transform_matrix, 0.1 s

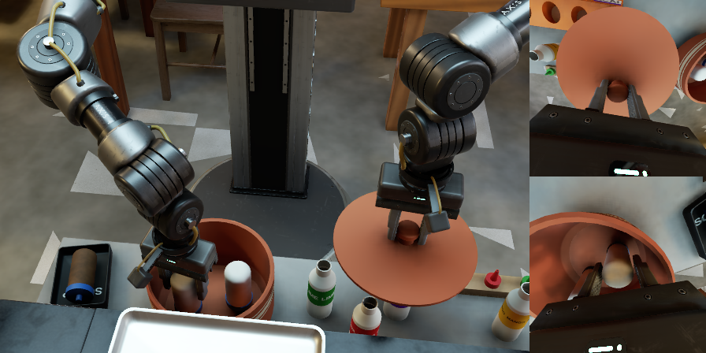R 577 -73 85, 0 0 -100, -25 -97 0, 52. L 545 273 239, 0 0 -100, -11 -99 0, 33. Base. Camera 1115 124 963, -67 -8 -74, -11 99 0
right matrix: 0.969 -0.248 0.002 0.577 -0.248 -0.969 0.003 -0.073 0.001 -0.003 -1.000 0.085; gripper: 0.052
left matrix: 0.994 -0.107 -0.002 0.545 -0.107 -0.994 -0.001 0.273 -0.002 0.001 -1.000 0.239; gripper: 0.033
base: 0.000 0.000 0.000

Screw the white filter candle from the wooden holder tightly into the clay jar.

right matrix: 0.977 -0.214 0.001 0.577 -0.214 -0.977 0.003 -0.074 0.001 -0.003 -1.000 0.086; gripper: 0.058
left matrix: 0.994 -0.107 0.000 0.544 -0.107 -0.994 -0.001 0.272 0.000 0.001 -1.000 0.243; gripper: 0.000
